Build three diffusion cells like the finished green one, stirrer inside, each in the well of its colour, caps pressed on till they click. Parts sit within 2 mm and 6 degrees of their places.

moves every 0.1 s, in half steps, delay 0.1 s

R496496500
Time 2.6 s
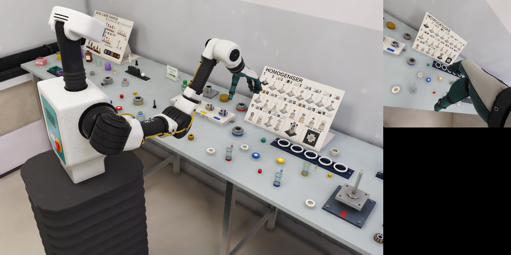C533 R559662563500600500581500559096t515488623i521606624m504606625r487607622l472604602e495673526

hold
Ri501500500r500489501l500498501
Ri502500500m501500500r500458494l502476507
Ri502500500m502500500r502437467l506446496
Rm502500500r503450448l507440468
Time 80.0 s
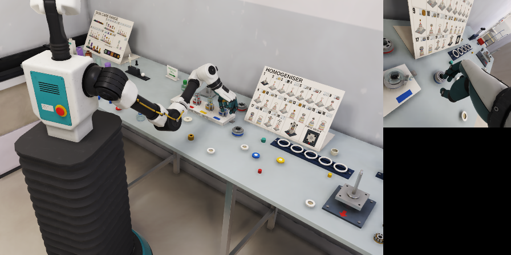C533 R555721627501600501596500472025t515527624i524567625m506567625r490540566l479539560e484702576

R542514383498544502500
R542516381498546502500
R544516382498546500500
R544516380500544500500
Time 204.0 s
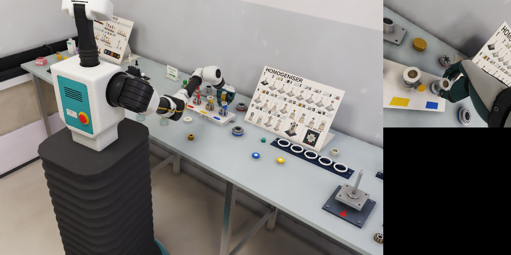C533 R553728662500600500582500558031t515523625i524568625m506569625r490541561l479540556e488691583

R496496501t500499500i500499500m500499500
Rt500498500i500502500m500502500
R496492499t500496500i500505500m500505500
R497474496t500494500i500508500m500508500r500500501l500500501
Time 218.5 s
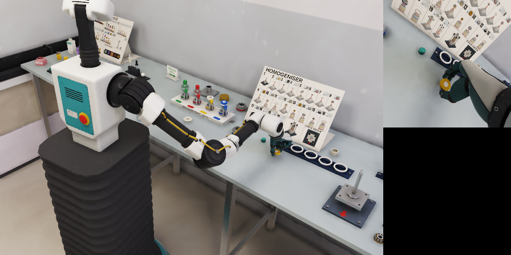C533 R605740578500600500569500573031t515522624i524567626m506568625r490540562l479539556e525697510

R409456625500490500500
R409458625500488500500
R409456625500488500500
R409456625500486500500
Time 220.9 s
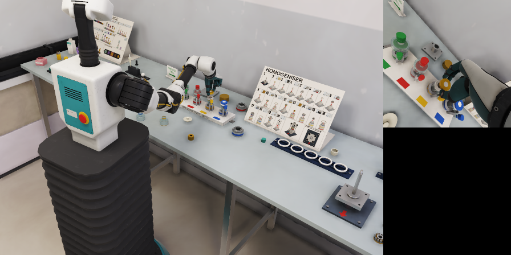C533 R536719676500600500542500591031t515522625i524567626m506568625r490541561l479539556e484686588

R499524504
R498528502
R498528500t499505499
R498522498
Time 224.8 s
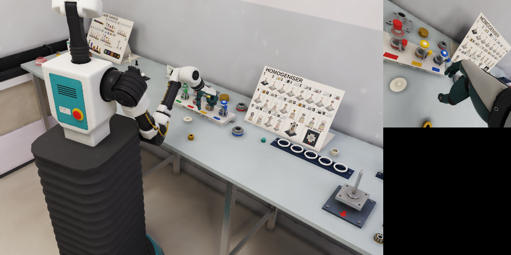C533 R523718639500600500584500554055t515512624i523582626m506582625r491541566l478539560e468715571

B502565578
B502565579
B502563576
B503558570
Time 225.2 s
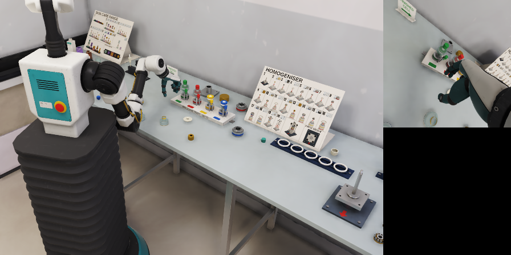C533 R477718672500600500570500571055t515512624i523582626m506582625r491541566l478539560e439716592

B503551561
B502542550
B502531537
B501518522
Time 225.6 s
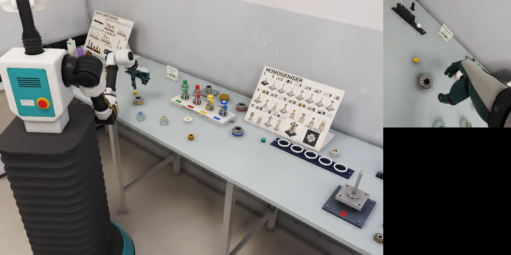C533 R435718691501600500557500582055t515512624i523582626m506582625r491541566l478539560e408716607

hold
hold
hold
hold
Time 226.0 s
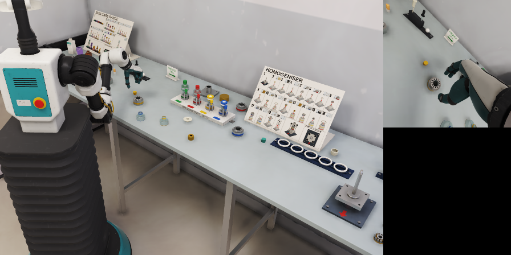C533 R432718692500600500556500583055t515512624i523582626m506582625r491541566l478539560e406716608

hold
hold
hold
hold
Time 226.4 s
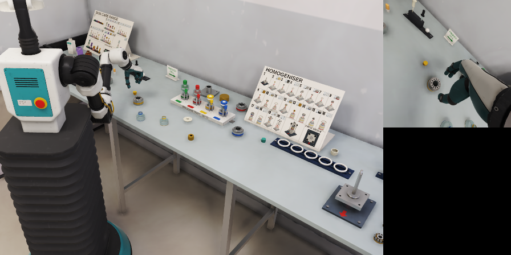C533 R432718692500600500556500583055t515512624i523582626m506582625r491541566l478539560e405716608

hold
R514500482500504500500
R529504464500510500500
R550508440500520500500
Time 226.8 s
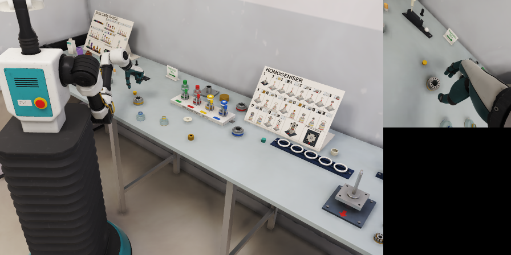C533 R434719689500600500558500582055t515512624i523582626m506582625r491541566l478539560e408717606

R564510424500528500500
R576514412500538500500
R581516410500544500500
R581516410500546500500
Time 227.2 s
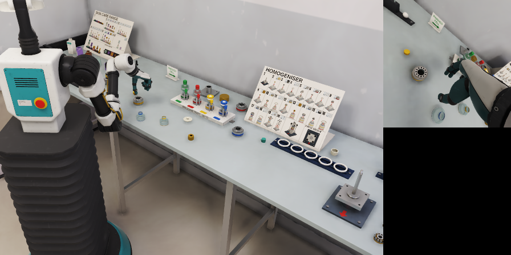C533 R446721677500600500572500569055t515512624i523582626m506582625r491541566l478539560e417720598

R580514411498548499500
R581514410498548499500
R581516410498546499500
R578520413500538500500
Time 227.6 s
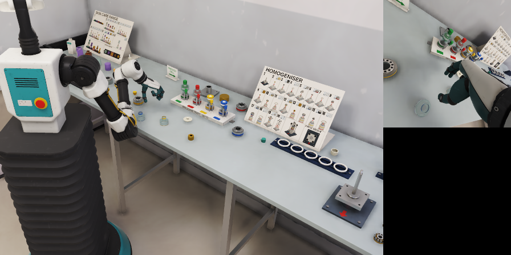C533 R462725660500600500590500544055t515512624i523582626m506582625r491541566l478539560e436720583

R570522420500530500500
R552524441500520500500
R531524461498512499500
R511518483
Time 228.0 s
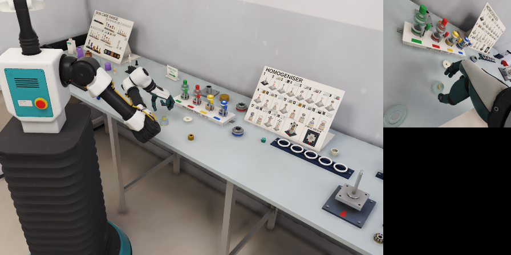C533 R475730646500600501596500527055t515512624i523582626m506582625r491541566l478539560e462706563

R501508496
R499500504500500500500
hold
hold
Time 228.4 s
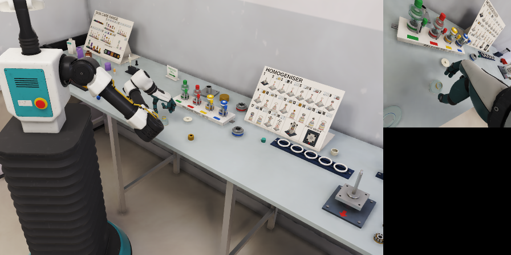C533 R476732644500600500597500526055t515512624i523582626m506582625r491541566l478539560e466701560

R497514501
R497534503
R497556503
R497566503
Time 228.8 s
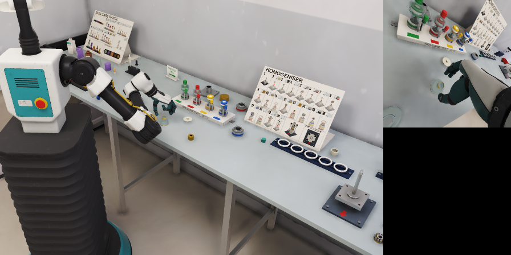C533 R476736645500600500597500526055t515512624i523582626m506582625r491541566l478539560e464704560

R497560503
R497546501
R497522501
hold
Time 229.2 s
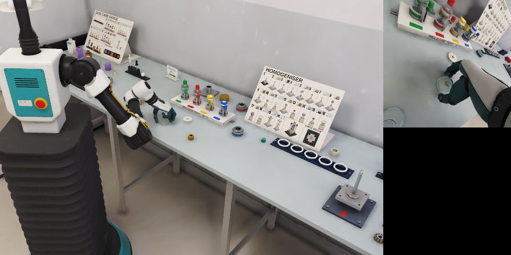C533 R476747645500600500597500526055t515512624i523582626m506582625r491541566l478539560e454711558

hold
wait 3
R499498504
hold
hold
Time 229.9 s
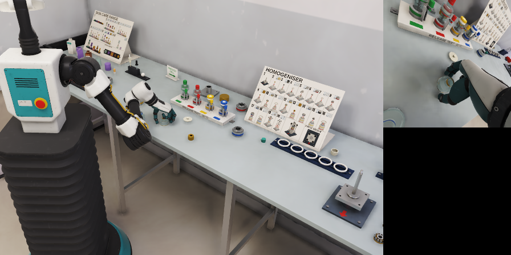C533 R476747645500600500597500526055t515512624i523582626m506582625r491541566l478539560e453712558

hold
Rt500505500i500495500m500495500
hold
Rt500505500i500495500m500495500
Rt500504500i500495500m500495500
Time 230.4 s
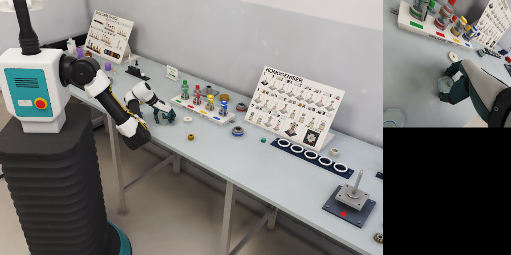C533 R476747645500600500597500526047t515516624i523578626m506578625r491541566l478539560e453712559

Rt500504500i500495500m500495500
Rt500504500i500494500m500495500
Rt500499500i500494500m500500499
Rt500504499i500498499m500498499
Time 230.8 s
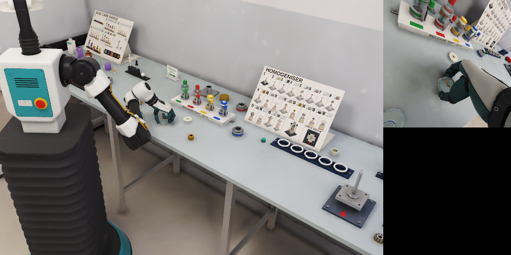C533 R476747645500600500597500526041t515517625i523572626m506574626r491541566l478539560e453712559

R497494501t501508499m500497499r499500497l501500498
R505474504t501507499
R517452511r500500497l501500497
R549434528r500500497
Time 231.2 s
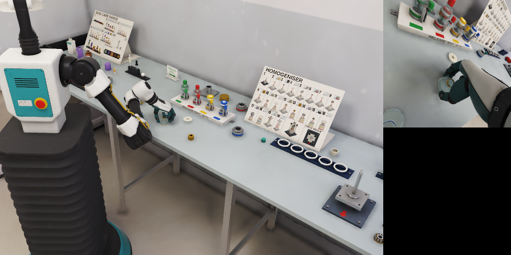C533 R476745645500600500597500526041t515518624i524573625m506574625r490541564l479539558e454711559

R581428545i500497500l500500498
R608426558r500501498l500501498
R619426564t500506499m500496499r500501498
R622426566r500501498l500501498
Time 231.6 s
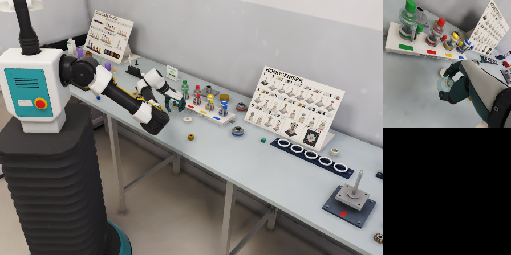C533 R495731655500600500597500526041t515518624i524572625m506574625r490541561l479540555e475691568

R622426566
R620428565
R619434563
R614448560
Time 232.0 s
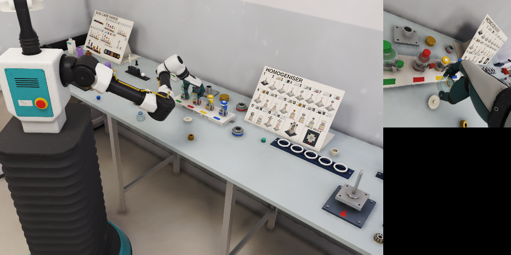C533 R516719666499600500597501526040t515518624i524572625m506574625r490542559l478541554e477687579

R604464557
R575496543
R544522526
R515528510
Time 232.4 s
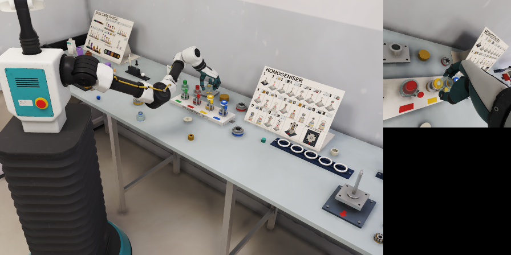C533 R535715676498600500597502526040t515518624i524572625m506574625r490542559l478541554e471686600

hold
R496502499
hold
hold
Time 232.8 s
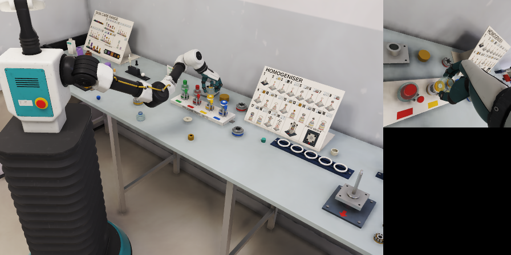C533 R536718677500600500597500526040t515518624i524572625m506574625r490542559l478541554e469686603

hold
hold
R498494495
hold
hold
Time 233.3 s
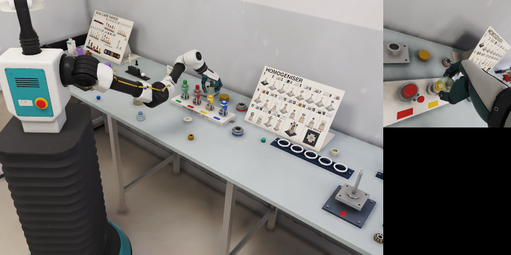C533 R536718676500600500597500526040t515518624i524572625m506574625r490542559l478541554e469687603

hold
R496506500
R497518503
R497532503
R497536501
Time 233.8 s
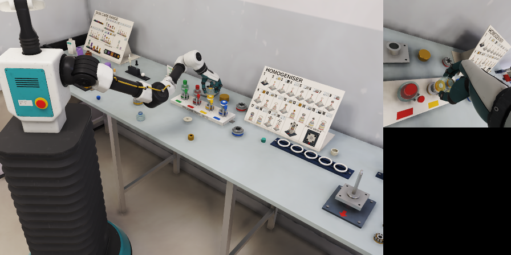C533 R536720677500600500597500526040t515518624i524572625m506574625r490542559l478541554e468687603

R496534499
R496528499
R497512497
R497502497
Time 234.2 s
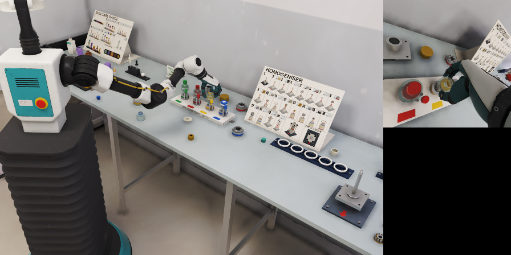C533 R536727677500600500597500526040t515518624i524572625m506574625r490542559l478541554e466689603

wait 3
Rt500512498i499494499m500494498
R496498499t501520496i499491498m500490497r500500499
R496500499t501524495i499489498m500488497r500501498l500500499
R496504499m499488497l500501498
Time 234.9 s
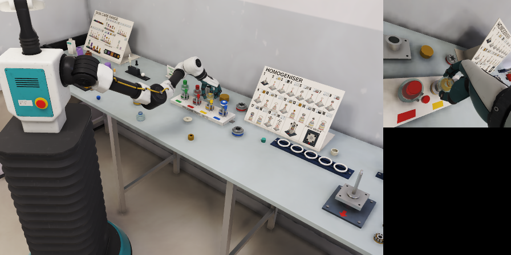C533 R536727677500600500597500526039t515519624i524572625m507574625r490542559l478541554e466689603

R499508497i498489498r500501498
R499514497l500501498
R497516497m500488496
R496520499
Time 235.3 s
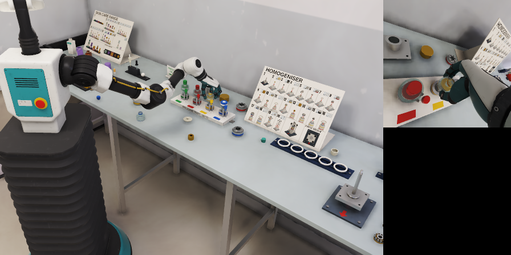C533 R536728677500600500597500526038t514519624i523571625m506573625r490543557l478542551e466690604

hold
R496516499
R496510499
R496504499
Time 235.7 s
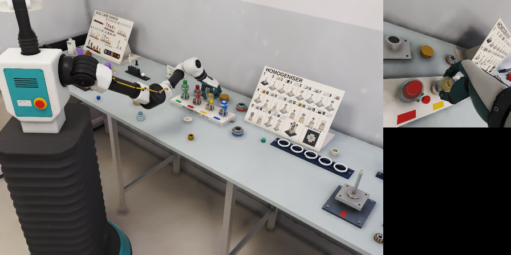C533 R536728677500600501597499526038t514519624i523571625m506573624r490543557l478542551e466689604

R496500499
R496498499
hold
R497498497
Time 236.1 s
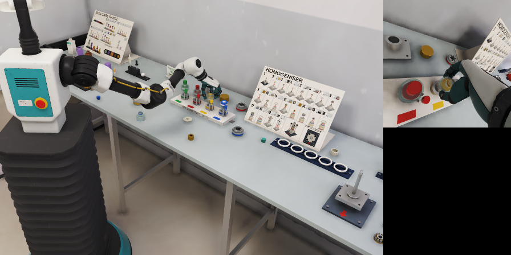C533 R536728677500600500597500526038t514519624i523571625m506573624r490543557l478542551e466689604

hold
R497498497
Rt503524494r499501499
Rt501512498i500495499m500494499
R496496499t499500500i500499500m500499500r500499500
Rt500498500i500502500m500502500r501499501
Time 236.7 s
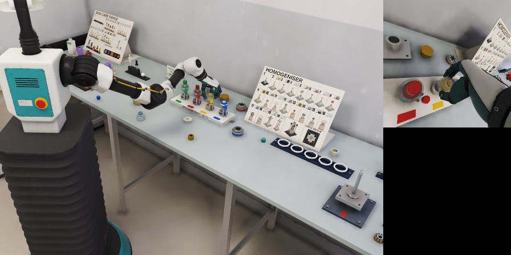C533 R536728677500600500597500526040t515518624i523572626m506574625r490543556l478542551e466689603

R496496499t500496500i500504500m500504500
R497484497t500493500i500511500m500508500r500500502l500499501
R497460497t501494500m500508500l501497503
R492428499500496500500t501497500i500505500m500504500r500498506l501498506
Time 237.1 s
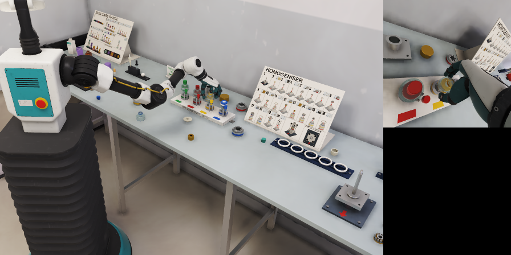C533 R536726677500600500597500526055t514511624i523581626m506581625r490542558l478541552e467689603

R478398502500492500500r500499504l500500504
R447400505500484500500t500501500r500500504l500500503
R405424505500480500500r500500502l500500502
R373470505500474500500
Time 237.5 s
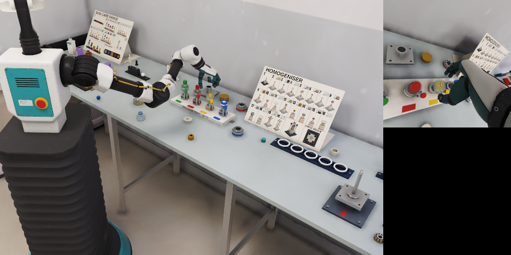C533 R527709678500600500594500534056t515511624i523582626m506582625r490541563l478540557e470687600

R360504500500472500500r500500502l500500502
R356526494499470502500
R359534487499468502500r500500502
R360536479499466502500r500499501
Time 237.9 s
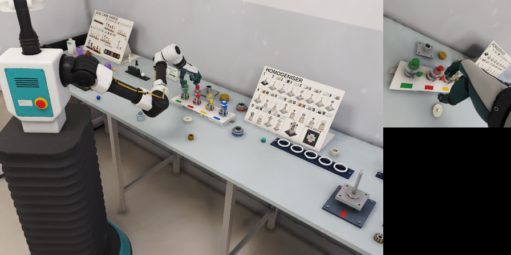C533 R501712678501600500586499551055t515512624i523582626m506582625r490541565l478540559e469694590

R360536472499466502500l501499501
R361536464499466502500
R363536456499468502500
R364536448499468502500
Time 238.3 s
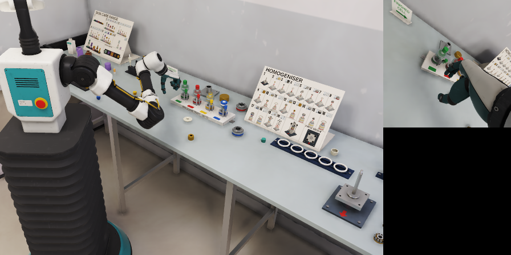C533 R479718673501600500575499567055t515512624i523582626m506582625r490540566l479539560e465701583

R368536441499472502500
R376538438499474502500
R386540435499480502500
R410538445499486502500
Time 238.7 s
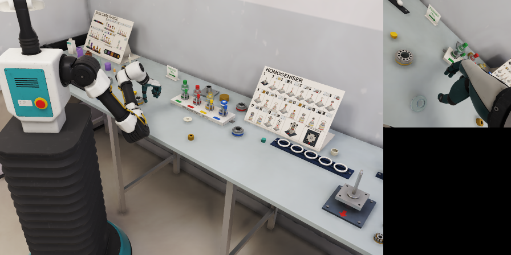C533 R456725662501600501562499579055t515512624i523582626m506582625r490540566l479539560e450715574

R435536459499492502500
R462528476
hold
R494504498
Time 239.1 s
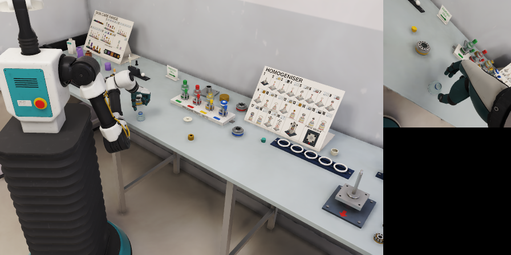C533 R444731654500600501558500582055t515512624i523582626m506582625r490540566l479539560e431723565

hold
hold
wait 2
R497498503
hold
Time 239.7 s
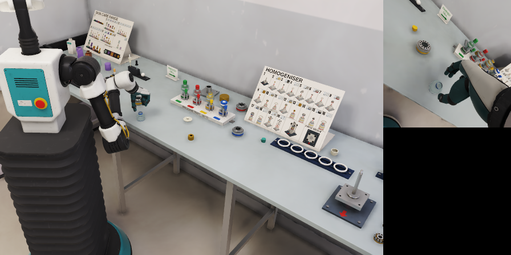C533 R444732654500600500558500582055t515512624i523582626m506582625r490540566l479539560e430723565

hold
hold
R497516501
R497534501
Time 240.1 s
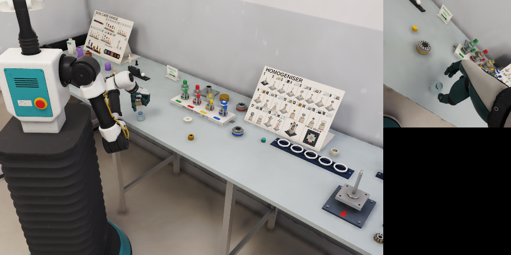C533 R444732655500600500558500582055t515512624i523582626m506582625r490540566l479539560e429723565

R497558501
R497566501
R497562501500498500500
R498544499
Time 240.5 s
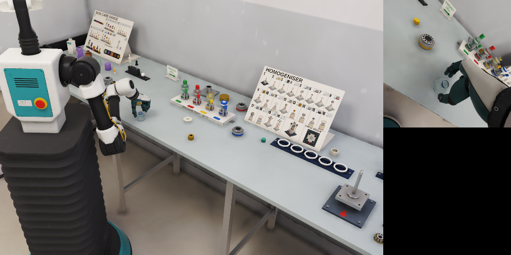C533 R444743655500600500558500582055t515512624i523582626m506582625r490540566l479539560e427724561

R498522499
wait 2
R497498501
hold
Rt500505500i500495500m500495500
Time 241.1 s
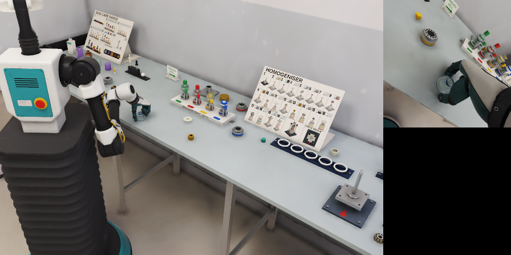C533 R444747655500600500557500582055t515512624i523582626m506582625r490540566l479539560e426724558

hold
Rt500505500i500495500m500495500
Rt500504500i500494500m500496500
Rt500504500i500494500m500496500
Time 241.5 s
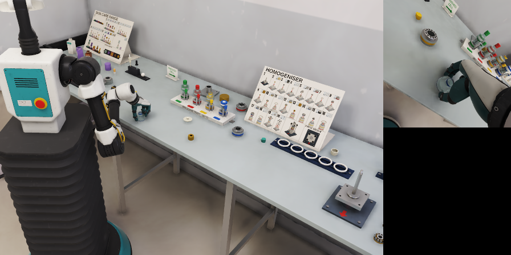C533 R444747655500600500557500582044t515517624i523575626m506576625r490540566l479539560e426724559

Rt500504500i500494500m500496501
Rt500499500i500500499m500496501
Rt500504499i500497499m500499499l500500499
Rt500507499i500496499m500499499r500500497l500500498
Ri500497500l501500497
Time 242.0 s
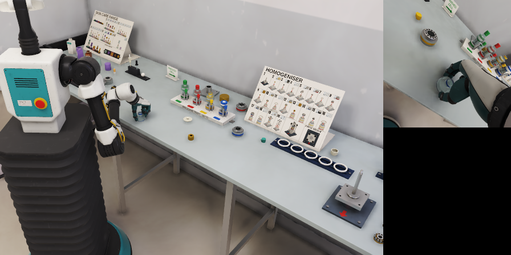C533 R444747655500600500557500582042t515516625i524573625m506573626r490540566l479539560e426724559

R498484499i500496500r500500497
R498458499t501506499m500498499r500500497l501500497
R506422507500502500500
R519392518500504500500
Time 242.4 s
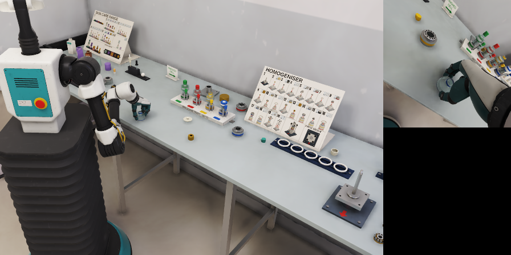C533 R444743655500600500557500582041t515518624i524573626m506574625r491540562l479539556e428724561

R544384537i499496499r499501498l500501499
R572398557498504499500
R601424570498506499500
R621446574r500501499l500501499
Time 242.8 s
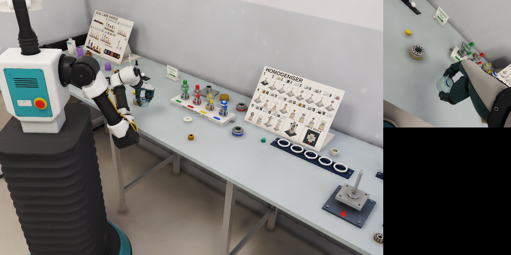C533 R454724662500600500559500581041t515517624i524573625m506574625r490541560l479540554e451714575

R634460568500506500500
R642468561500508500500
R646468549503508499500
R649468536503508499500
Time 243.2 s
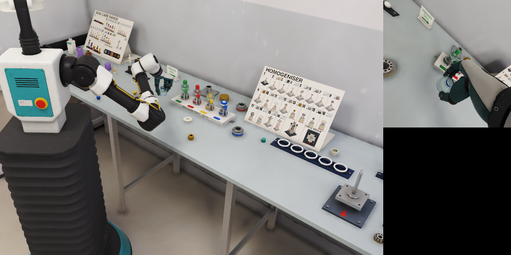C533 R476718673499600499562501578041t515517624i524573625m506574625r490541559l479541553e468699579

R652468518503508499500
R656468504503508499500
R655470489503506499500
R653470473501506498500
